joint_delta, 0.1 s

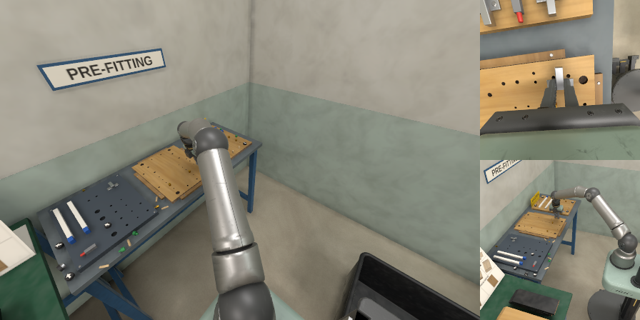R joints 36 56 16 61 -25 61 -104, 633 -360 39, 1 -17 -99, -100 4 -2, 13. Torso joints 471. Base. Camera -13 83 673, 49 -60 -63, -78 -63 0

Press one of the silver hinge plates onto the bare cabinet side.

R506509503492496503473488
